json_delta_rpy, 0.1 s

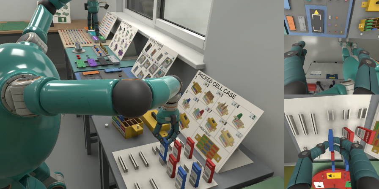R 500 -273 118, 0 -1 -100, 100 0 0, 6, tips 0 -13 145, 12 10 146, -12 10 147. L 371 356 405, 0 -1 -100, 0 -100 1, 126, tips 0 75 145, 12 -74 147, -12 -74 147. Base. Camera 114 -907 696, 35 81 -46, 92 -38 5

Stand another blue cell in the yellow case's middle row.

{"right": {"position": {"x": -1.3, "y": 7.1, "z": 16.4}, "rotation": {"roll": 0.0, "pitch": -0.3, "yaw": 0.7}, "grip": 0.00}}
